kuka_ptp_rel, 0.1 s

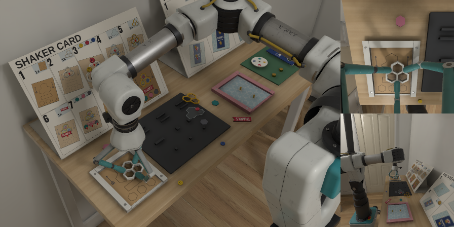R joints 106 0 -105 90 -80 76 24, 417 178 0, 0 0 -100, -44 -90 0, 34, tips 0 -22 166, 20 11 167, -21 12 167. Torso joints 270. Camera -87 468 808, 54 -46 -71, -65 -76 0

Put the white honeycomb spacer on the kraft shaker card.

PTP_REL {A1 0.11, A2 -0.43, A3 0.25, A4 -0.92, A5 0.31, A6 0.35, A7 -0.49}
GRIP(18.9)
